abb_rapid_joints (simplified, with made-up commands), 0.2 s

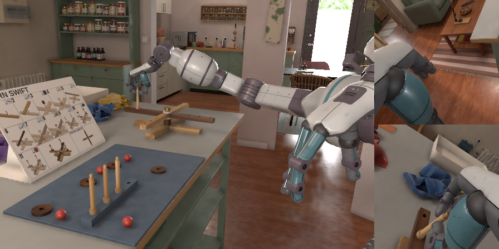R joints 9 83 57 66 56 -74 21, 519 -1043 1001, 5 -7 -100, 57 -82 9, 1, tips 24 43 133, 27 72 135, 9 55 78. L joints 145 54 -75 132 82 -97 77, 585 138 1089, 0 0 -100, -100 0 0, 119, tips 21 14 152, 30 -130 154, 6 -130 154. Torso joints 274. Base. Camera 1025 494 1331, -43 -86 -28, -90 44 3
T_ROB_R: MoveAbsJ [9.0,82.8,57.3,65.5,55.7,-74.4,20.6], v10, fine, tool0;
T_ROB_R: g_MoveTo 0.9;
T_ROB_R: Set_thumb [24.4,42.5,133.2];
T_ROB_R: Set_index [27.3,72.2,135.2];
T_ROB_R: Set_middle [8.6,55.4,78.3];
T_ROB_L: MoveAbsJ [144.7,53.8,-74.6,132.4,82.0,-97.4,76.6], v10, fine, tool0;
T_ROB_L: g_MoveTo 119.0;
T_ROB_L: Set_thumb [21.5,13.6,151.9];
T_ROB_L: Set_index [29.9,-129.6,153.6];
T_ROB_L: Set_middle [5.8,-130.1,154.5];
Set_torso [274.3];
Set_base [0.0,0.0,0.0];

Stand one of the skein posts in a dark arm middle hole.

T_ROB_R: MoveAbsJ [9.3,83.1,57.7,65.9,55.5,-75.3,20.7], v40, fine, tool0;
T_ROB_R: g_MoveTo 3.3;
T_ROB_R: Set_thumb [24.4,40.0,133.2];
T_ROB_R: Set_index [26.8,74.7,135.2];
T_ROB_R: Set_middle [8.6,55.4,78.2];
